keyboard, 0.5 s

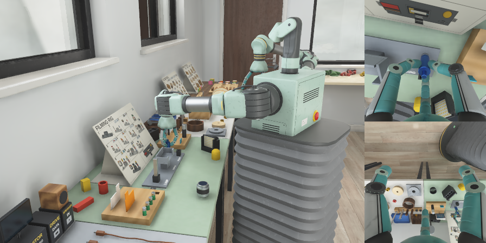R 413 352 1719, -1 100 0, -68 0 -73, 142, tips 0 -82 147, 71 41 147, -71 41 147. L -90 598 1523, -1 100 -2, -46 2 89, 18, tips 0 15 145, 15 -9 146, -16 -9 146. Base. Camera 670, -1 30 95, 100 2 0

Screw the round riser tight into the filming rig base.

L> d3 e62 x15 middle 2 -1 0
